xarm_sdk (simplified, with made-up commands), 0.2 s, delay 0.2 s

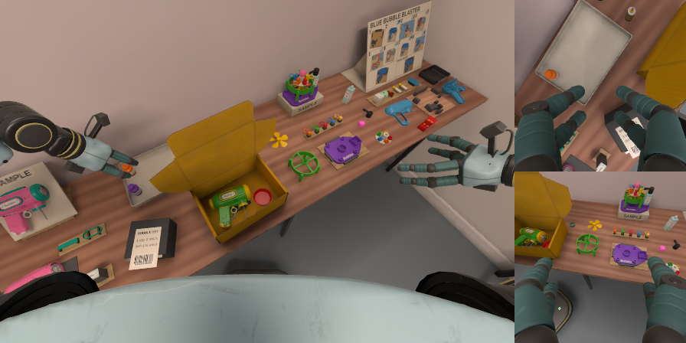R 386 -383 308, 59 49 -64, 64 -77 0, 112, tips 19 -66 131, 19 66 131, -19 66 131, -19 -66 131. L 408 363 243, 27 -11 -96, -42 -91 -1, 37, tips 19 27 131, 19 -27 131, -19 -27 131, -19 26 131. Base. Head 0 60. Camera 118 0 710, 50 0 -87, 0 -100 0
right.set_servo_cartesian([385.6, -383.4, 307.6, 179.7, -50.3, 40.2])
right.set_gripper_position(850)
right.move_thumb(18.6, -65.9, 131.2)
right.move_index(18.6, 65.7, 131.2)
right.move_middle(-18.6, 65.7, 131.2)
right.move_ring(-18.6, -65.7, 131.2)
left.set_servo_cartesian([408.3, 362.6, 242.9, -179.4, -16.7, -24.9])
left.set_gripper_position(281)
left.move_thumb(18.7, 26.6, 131.0)
left.move_index(18.6, -26.5, 131.1)
left.move_middle(-18.6, -26.5, 131.3)
left.move_ring(-18.6, 26.5, 130.9)
base.move(0.0, 0.0, 0.0)
head.move(0.1, 59.9)

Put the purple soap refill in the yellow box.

right.set_servo_cartesian([385.7, -383.4, 307.5, 179.6, -50.2, 40.3])
left.set_servo_cartesian([430.3, 429.6, 158.0, -180.0, -31.3, -16.0])
left.set_gripper_position(282)
left.move_thumb(17.9, 26.8, 131.1)
left.move_index(18.6, -26.9, 131.2)
left.move_middle(-18.6, -26.9, 131.3)
left.move_ring(-18.6, 26.9, 131.5)
